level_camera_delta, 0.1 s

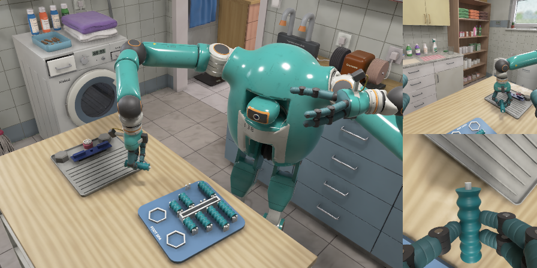R -199 756 928, -1 99 12, 16 -12 98, 18, tips 0 -18 145, 12 17 146, -12 17 147. L 254 402 728, -100 7 1, 2 3 100, 126, tips 0 75 145, 12 -74 147, -12 -74 147. Base. Camera 855, 2 56 83, 100 -3 0

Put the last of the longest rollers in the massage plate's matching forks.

R539500486496519499486t500515494i500489496m500487495 L500500500 B500500500
